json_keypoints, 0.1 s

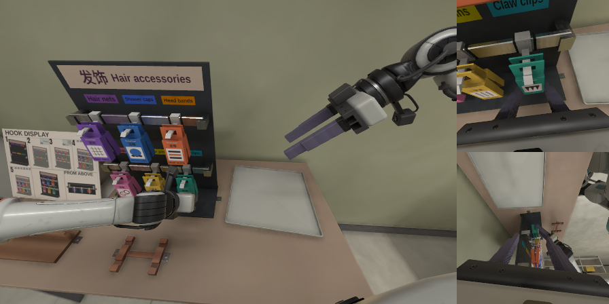R 406 -278 354, 33 56 -76, -80 59 8, 73. L 530 16 88, 59 -23 -77, -36 -93 0, 57. Base. Head -18 38. Camera 152 -27 579, 75 -24 -62, -31 -95 0
{"right": {"points": [366.4, -344.6, 445.3, 443.5, -305.5, 349.9, 369.0, -250.2, 357.8]}, "left": {"points": [458.4, 43.3, 180.5, 515.8, -20.1, 88.0, 543.7, 51.4, 88.1]}, "base": [0.0, 0.0, 0.000], "head": [-0.314, 0.664]}

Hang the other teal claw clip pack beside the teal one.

{"right": {"points": [366.6, -344.5, 445.4, 443.5, -305.5, 349.9, 369.0, -250.2, 357.9]}, "left": {"points": [458.4, 43.3, 180.2, 512.6, -27.9, 87.6, 546.7, 59.4, 87.9]}}
